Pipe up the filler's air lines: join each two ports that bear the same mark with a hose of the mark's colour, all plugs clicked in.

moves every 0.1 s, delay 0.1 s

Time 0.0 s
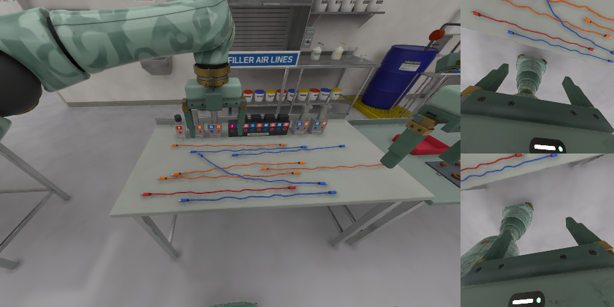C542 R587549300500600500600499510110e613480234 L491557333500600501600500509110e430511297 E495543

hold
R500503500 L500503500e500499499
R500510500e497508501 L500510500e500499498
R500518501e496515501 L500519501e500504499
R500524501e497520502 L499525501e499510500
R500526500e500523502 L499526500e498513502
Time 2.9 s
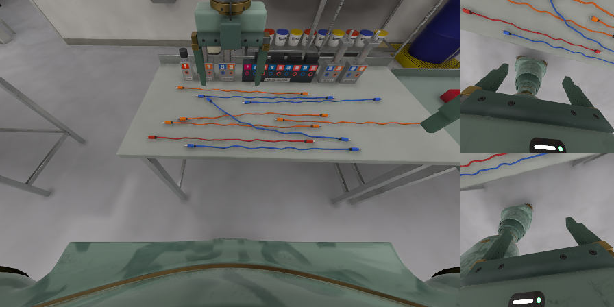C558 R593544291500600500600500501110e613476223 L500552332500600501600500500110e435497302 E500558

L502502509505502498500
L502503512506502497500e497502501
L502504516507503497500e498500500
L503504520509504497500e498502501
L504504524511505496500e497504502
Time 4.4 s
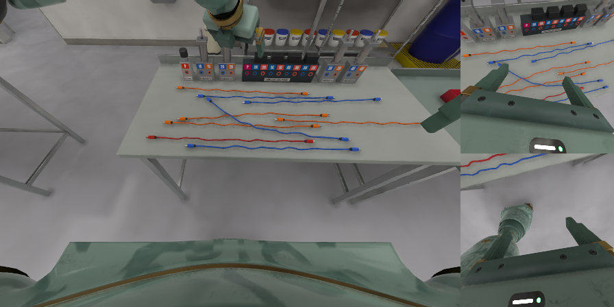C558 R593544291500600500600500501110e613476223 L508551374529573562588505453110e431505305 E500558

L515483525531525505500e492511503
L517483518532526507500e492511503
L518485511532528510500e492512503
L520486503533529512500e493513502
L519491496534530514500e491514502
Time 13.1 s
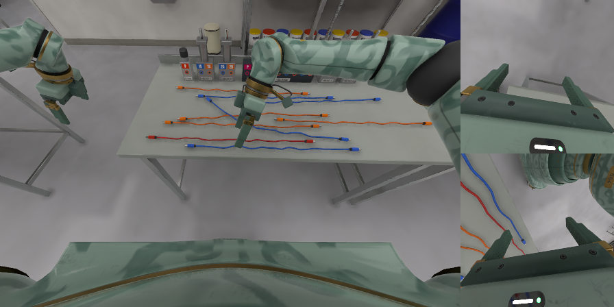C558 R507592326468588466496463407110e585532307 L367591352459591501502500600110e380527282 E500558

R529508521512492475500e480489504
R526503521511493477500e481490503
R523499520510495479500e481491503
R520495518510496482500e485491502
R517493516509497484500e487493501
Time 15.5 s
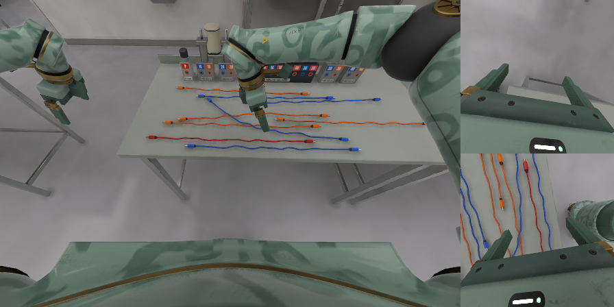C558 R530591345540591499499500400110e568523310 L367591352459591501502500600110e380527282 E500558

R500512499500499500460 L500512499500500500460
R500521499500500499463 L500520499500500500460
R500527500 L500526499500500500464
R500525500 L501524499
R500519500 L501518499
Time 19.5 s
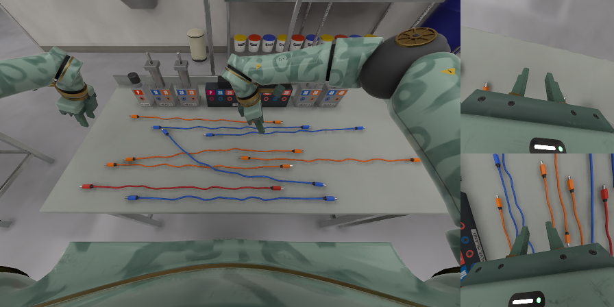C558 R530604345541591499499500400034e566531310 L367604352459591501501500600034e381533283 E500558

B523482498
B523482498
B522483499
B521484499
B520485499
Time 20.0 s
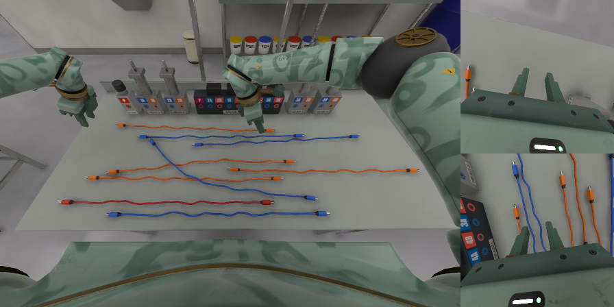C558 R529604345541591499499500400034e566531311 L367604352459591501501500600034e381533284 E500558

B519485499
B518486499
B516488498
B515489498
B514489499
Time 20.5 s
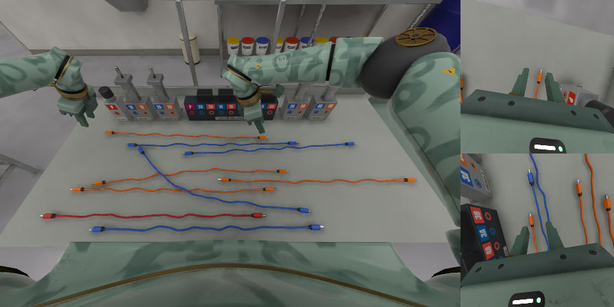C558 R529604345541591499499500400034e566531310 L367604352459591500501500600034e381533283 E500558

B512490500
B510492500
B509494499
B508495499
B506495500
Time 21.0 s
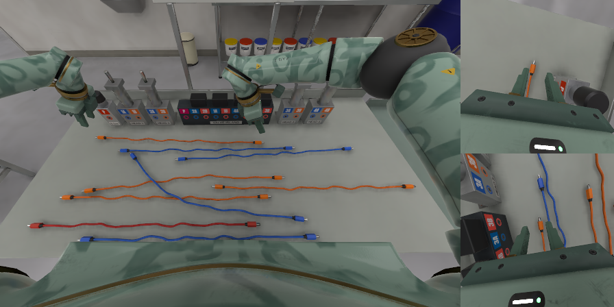C558 R529604346541591499499500400034e566531311 L367604352459591501501500600034e381533284 E500558

B504497500
B502498500
hold
hold
hold
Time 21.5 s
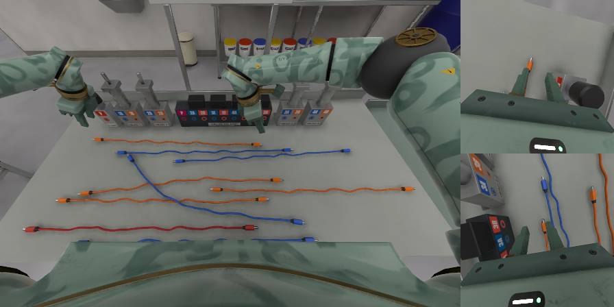C558 R529604345541591499499500400034e566531311 L367604352459591501501500600034e381533283 E500558

R499507499500500500497 L499506498
R498516497500501500495 L497515495500501500500
R497527496 L494526492
R496534496 L493534490500501500500
R496537496501501501500 L494536491500501500500
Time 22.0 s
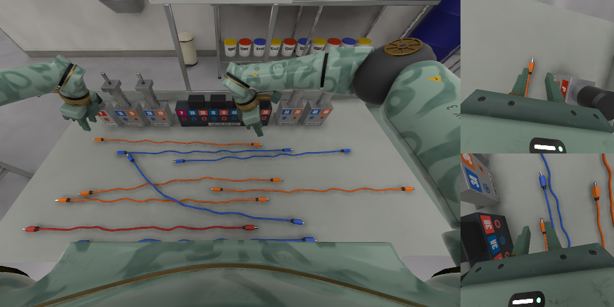C558 R529609345541591499498500400029e565536311 L367608351459591501502500600034e380536283 E500558

R497535496 L496534493
R499527497 L498526496500501500500
R499519499500500500497 L499518498
R499509500 L500509500
R500502499500500500474 L501503499501500500466
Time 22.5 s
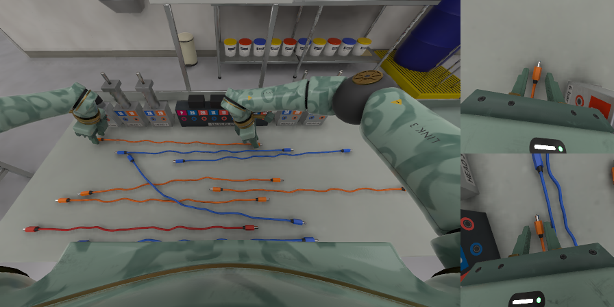C558 R528626343541591499497500400028e562546310 L364625348459591501504501600034e381543283 E500558

R501500497
R501500496
hold
hold
R500500499
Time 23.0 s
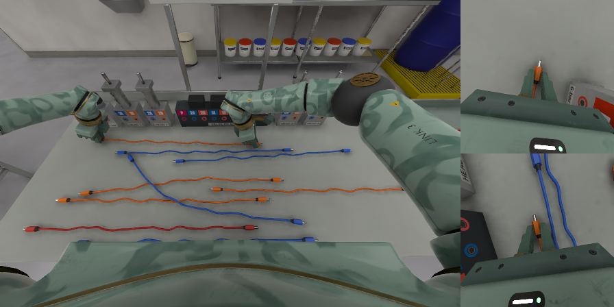C558 R527627343541591499497500400014e562547310 L364627348459591502504500600014e381544283 E500558

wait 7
R500491500 L500490500
R499481500500498500500 L502481500500502500500
R494473502501493500500 L508474499500507500500
R489472503502488500500 L514473498500512500500
R485477504502484500500 L519477499499515499500
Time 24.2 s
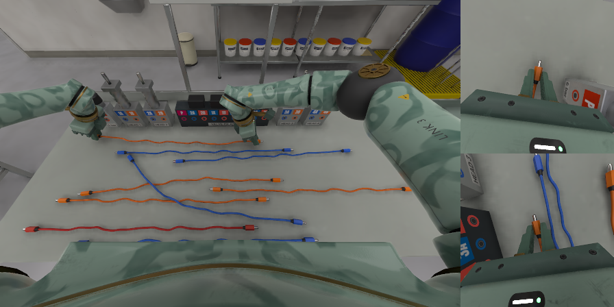C558 R526621343541591501502500400014e562542310 L365620348459591504508500600014e379540281 E500558

R483484505502482501500 L522483499499517499500
R483488506502481501500e496492500 L522487500500517500500
R482488506503481501500e496494500 L522488500500517500500
R482488505503482501500 L523488499500517500500
R481489504502482502500 L524488499500518500500
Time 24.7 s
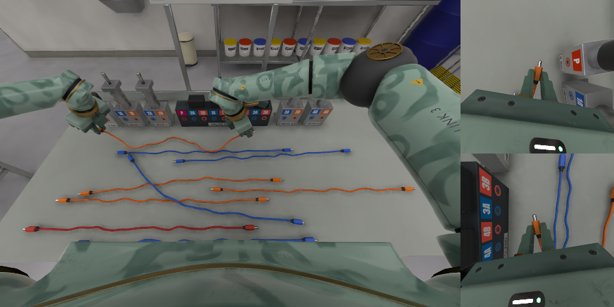C558 R519613345538591515530504405014e560535311 L375612348461591514534500594014e375535276 E500558

R480491504502482502500 L524490500500518500500
R480491504502482502500 L525491501500518499500
R479493504502481502500 L526493501500517499500
R478494504502481502500 L527494500500517500500
R477496503502482502500 L528495501500518500500
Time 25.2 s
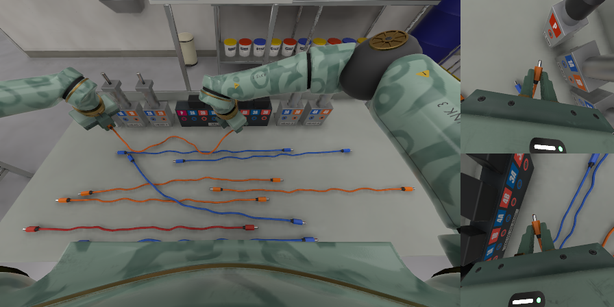C558 R507607348526591531562509422014e558532311 L389606348469591527565500576014e374533274 E500558

R476496503502482502500 L530497501500518500500
R475498503502481502500 L531498502500517499500
R475499503502481502500 L532500502500517499500
R475501502501482503500 L531501502500518499500
R474501501501482503500 L532501502500518500500
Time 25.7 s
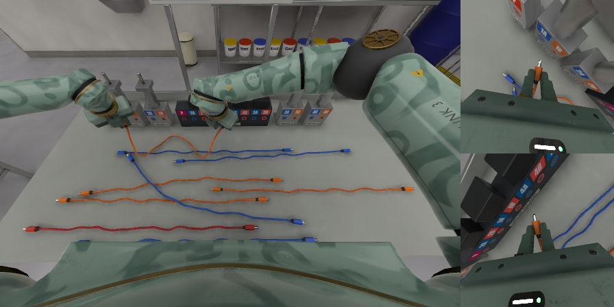C558 R494606350511590541584513448014e554532310 L405605349479591535586500552014e375532276 E500558

R473501501501481503500 L533500502500518500500
R473501502501481503500 L533501501500517500500
R474501502501482503500 L532502501500518499500
R474503501501482503500 L531504502500518499500
R478511504501483503500 L527511505500516500500
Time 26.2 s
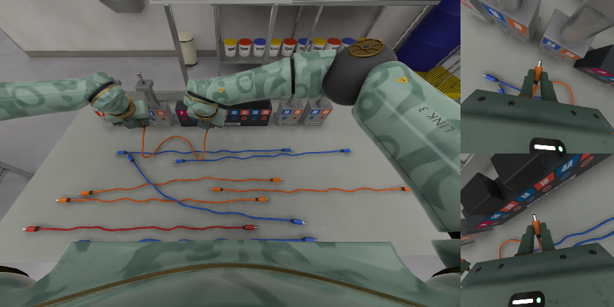C558 R480607351493590543596518478014e551535310 L422606350491591540598500522014e378532280 E500558

R483520506500485502500 L521520507500513500500
R491523507500490502500 L512522507500509500500
R496519505500495501500 L504519505500505499500
R500510503 L500510502
R500503500 L500503501
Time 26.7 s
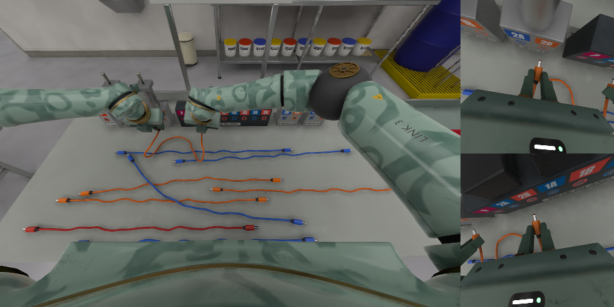C558 R473615354481589540598521500014e548543309 L431615353500591541600500501014e383537285 E500558

hold
hold
hold
R501499504 L501500502
R501499508500499500500 L501500506
R501499510 L501500508500499501500
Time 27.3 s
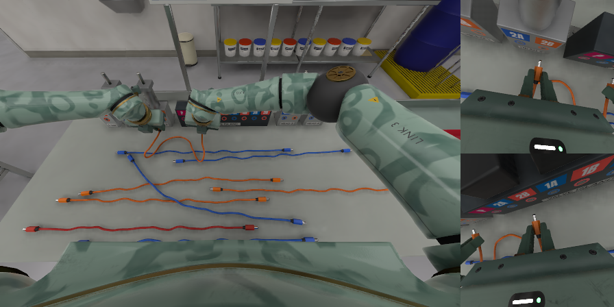C558 R473616354481589540598521500014e548544309 L431616354500591541600499501014e383537286 E500558

R500498510501499500500 L501499508
R500498510 L501499509501499500500
R500499510 L500499510
R500500510 L500500511
R500500511 L500499511
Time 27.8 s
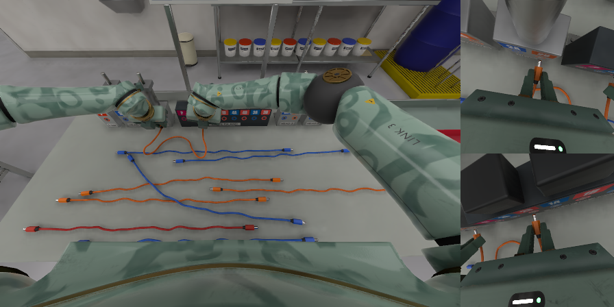C558 R473616360481589541598521502014e546544309 L431616359499591541600500502014e386538288 E500558

R500499512501500501500 L500499511501500500500
R499499515503500501500 L500499515503500500500
R499499517504500500500 L500500517505500500500
R499499518505500500500 L500499518
R499499518 L500499518505501500500
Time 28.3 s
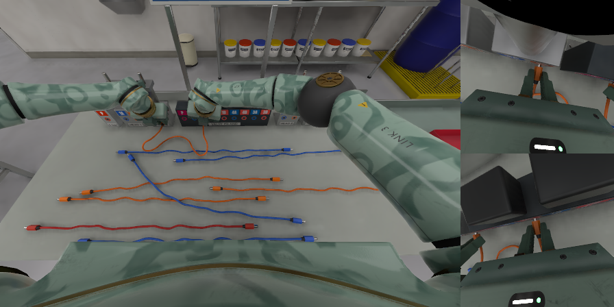C558 R473616365481589540598520501014e543546309 L431616363499591541600500503014e388539292 E500558

hold
R499499511503500501500 L500499509503500500500
R499499505502500501500 L500499505502500500500
R500499502501499501500 L500499502501501500500
R500499499500499501500e505503501 L501499499500501500500
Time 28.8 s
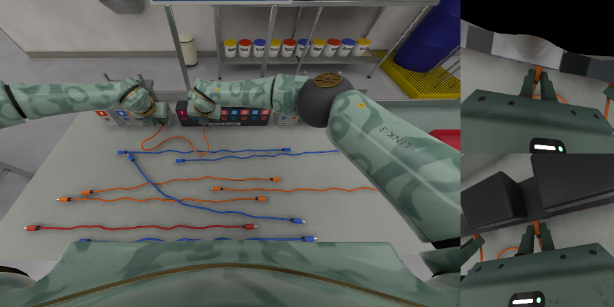C558 R473616365481589541598520501014e544546309 L431616364499591542600500503014e388539291 E500558

R500499499 L501499499
R500499499 L501499499500500500500
hold
hold
R500499499499500500520 L501499499500500500520
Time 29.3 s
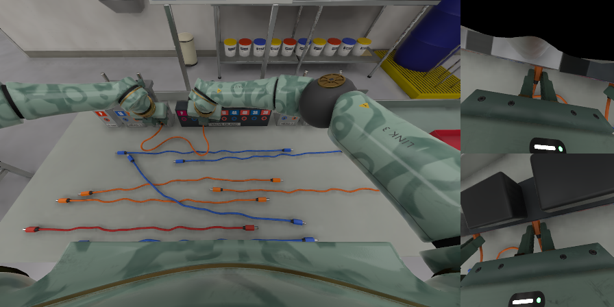C558 R473616364480589541598521502014e545546308 L431616363499591541600500502014e388538290 E500558

hold
R500499498500500500500
hold
R501496497 L500496497
R503489493 L500489492
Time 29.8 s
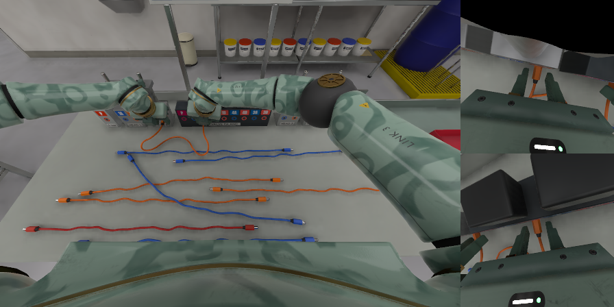C558 R473616364480589540598521502034e545546308 L431616362499591541600500502034e388538290 E500558

R509481487500502500500 L498481486500498500500
R517476481500506499500 L495476480500494500500
R525480480500511498500 L491479480500489500500
R530489484500516498500 L488488483500485500500e493490492
R533496489499518498500 L485496487500482500500
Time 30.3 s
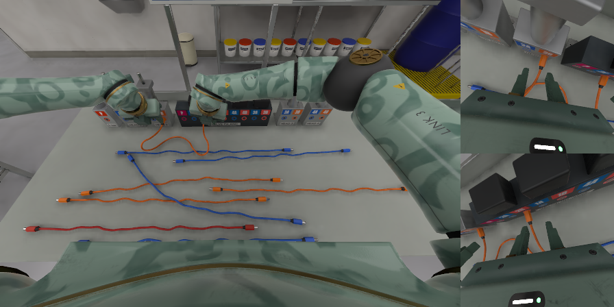C558 R481607356486589543598519492034e553538311 L428607355494591541599500513034e383533286 E500558

R534498490499519497500 L485498489500481500500
R534499490499519497500 L485499488499481500500
R534499490499519497500 L485499489500482500500
R534500490498518497500 L485500489500482500500
R534501490498518497500 L485501490500482501500
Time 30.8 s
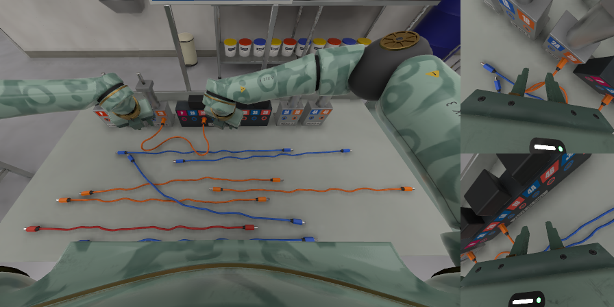C558 R498606351504590543590516459034e562532311 L420606349482591537589499545034e381532283 E500558

R534501491498519497500 L485501490500481501500
R533501492499519497500 L486501491500482500500
R533502492499518498500e516500499 L486502491500482500500
R532502491498518498500e516502499 L485502491500482500500
R532502491498518498500 L486502491500482500500
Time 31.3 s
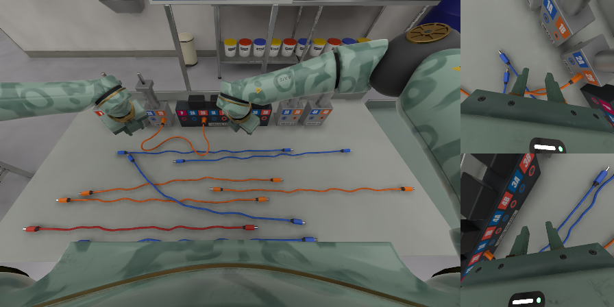C558 R516607346520591536572511432034e569530310 L413607344471591529570500572034e380532282 E500558

R532502491498518498500 L486501491500482500500
R532502491498518498500 L486502490499482501500
R532502491498519498500 L486502490499481501500
R532503491497519498500 L486503490500481500500
R532503490497518498500 L486503490500482500500
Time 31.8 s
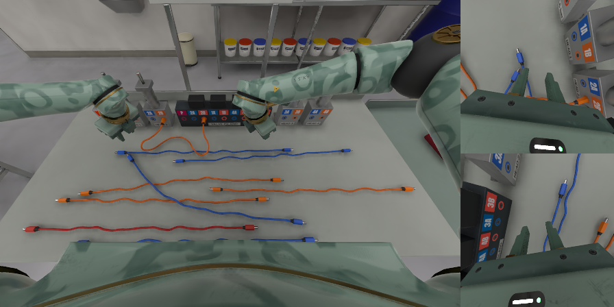C558 R532608342533591524546507411034e577530309 L405608339463591517542500591034e379533281 E500558

R532504490498518499500 L486504490500482500500
R531507490498518499500 L487506490500482500500
R531510491497518499500 L487508490500482500500
R529512491498517499500 L488511491500483500500
R524511493498514499500 L490510492500486501500
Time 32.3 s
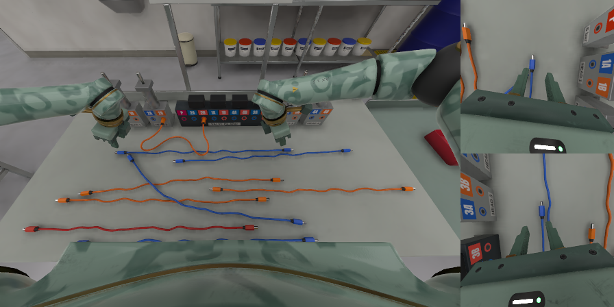C558 R549612337540591507515502401034e587532307 L398612334460591504510500600034e378535280 E500558

R517509494499510500500 L493508494500490501500
R510505496499506500500 L495505496500494500500
R504501498
hold
hold
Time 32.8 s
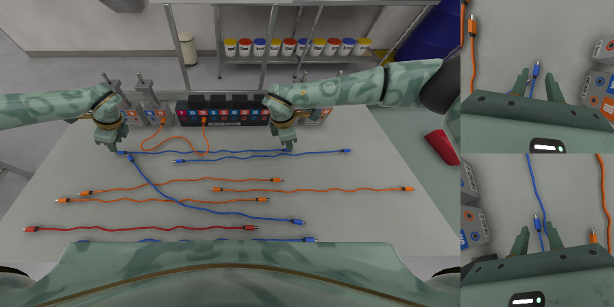C558 R556616335541591501502500400034e592535305 L395615332459591499497500600034e378537279 E500558

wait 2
R508503502500500500491 L499503500
R518508504500500500478 L498508500500501500500
R528515505 L498516499
R531520505500499500500 L498521499500501500500
R522522503 L499522499
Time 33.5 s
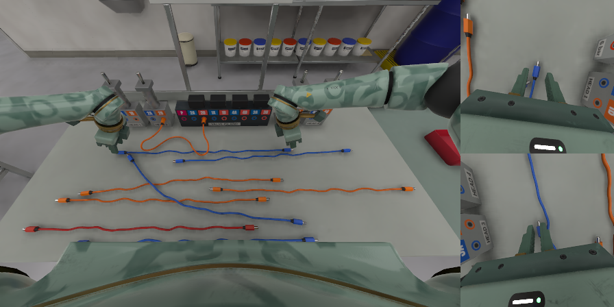C558 R560618336541591501502500400012e595536303 L394617332459591499498500600034e378538280 E500558

R509519502e503515497 L499519500
R501512500 L500511499
R499504499501500500527 L500504499
R499500496
R499499494500500500522
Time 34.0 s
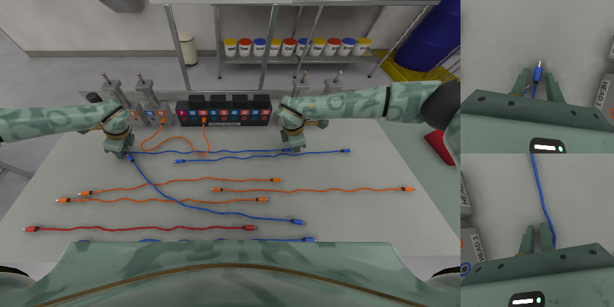C558 R568627338541591501503499400012e598542301 L394627332459591499498501600034e379542281 E500558

R494499495
R487499497500500500493
R482500499
R481500499500500500494
R482500499
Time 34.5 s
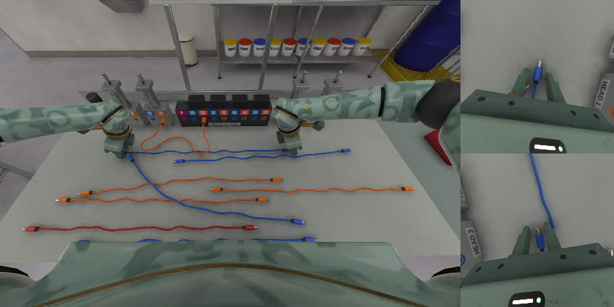C558 R563627336541591501503500400028e595542303 L394627332459591499498500600034e379542281 E500558

R485500499
R491499499
hold
hold
R500500500500500500477 L500500500500500500466
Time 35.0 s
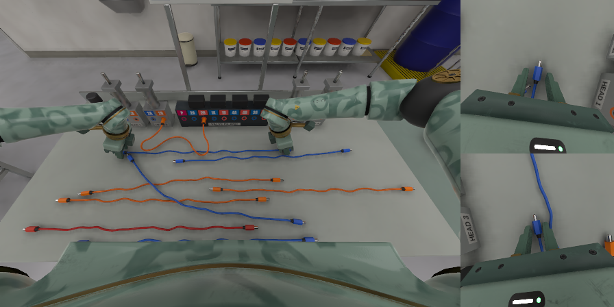C558 R557627336541591501503500400022e591542305 L394627332459591499498500600034e379542281 E500558

hold
hold
hold
L500499499
hold
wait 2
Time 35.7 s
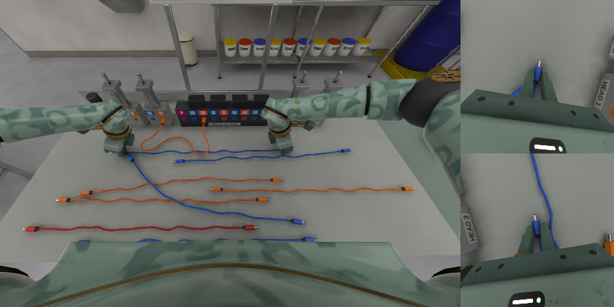C558 R557627336541591501503500400014e590543305 L394627332459591499498500600014e379542281 E500558

R500492500 L500491500
R501482500500498501500 L503482501501501500500
R504474503499494500500 L512475504501506500500
R507472507499489500500 L522473507501512500500
R509477510498485500500 L531477511502515500500
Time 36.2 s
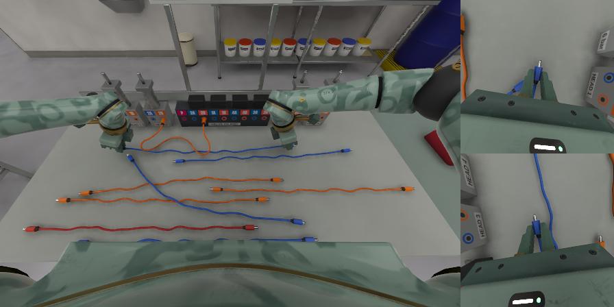C558 R558619337541591503509499400014e592538305 L397619333460591502504499600014e379539280 E500558

R510483511497483500500 L536483513502517500500
R511487511497482499500 L538487514502518499500
R511487512498481499500 L538487514502519499500
R510487512498482499500 L538487513503519499500
R510487512498482499500 L539487513503518498500
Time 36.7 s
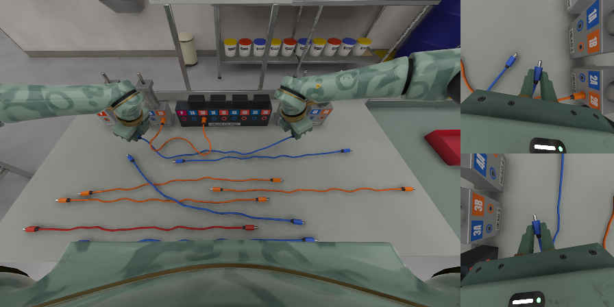C558 R563611343539591512540495408014e597530302 L416611340463591518535496593014e384535286 E500558

R511488511498482499500 L540488513502518498500
R511490510498482499500 L541489512502518498500
R512492509498482499500 L544492511502519498500
R512493508499482499500 L546493509502518498500
R513495508499482499500 L549496508502518497500
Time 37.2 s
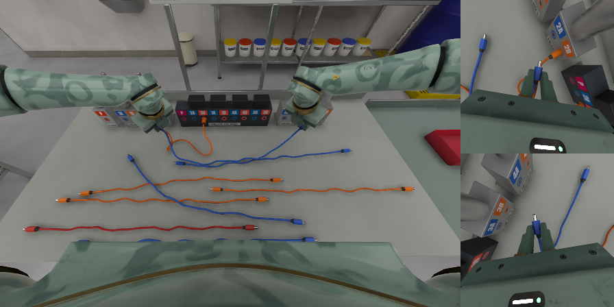C558 R568606348536591520565491424014e601524299 L435606346473591531561491578014e392533294 E500558

R514498507498481498500 L551498508502519497500
R514500506499482498500 L552500507502518498500
R514500506499482498500 L554500506502518498500
R515501505499482498500 L555500505501519497500
R515501505499481498500 L555501505501519497500
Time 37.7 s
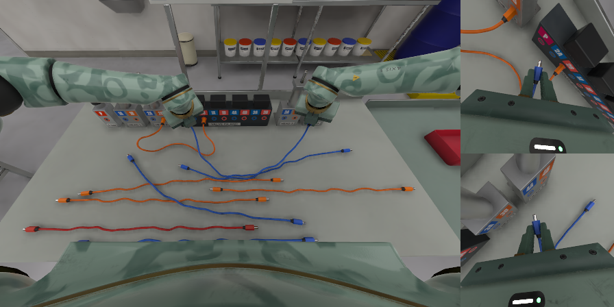C558 R576605352531590530587486453014e608523294 L465605351490590541585486551014e405534302 E500558

R514501505499481498500 L555501505501519497500
R514500505500482498500 L555501505501518497500
R514500505500482498500 L554500505501518497500
R513503505500482498500 L553502505501518497500
R511512508500484498500 L544511506501516497500
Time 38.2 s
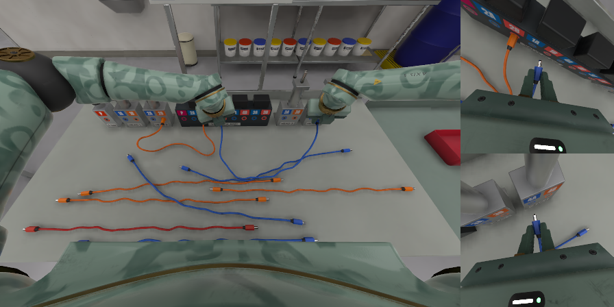C558 R584606355523590538597482485014e615523288 L493606354508590543596482520014e421537309 E500558

R508520509500487498500 L531520508501513497500
R504522509500492499500 L515523508501509498500
R500518506500496500500 L504519507500505499500
R499510503500498500500 L499511503
R499503501 L499504501
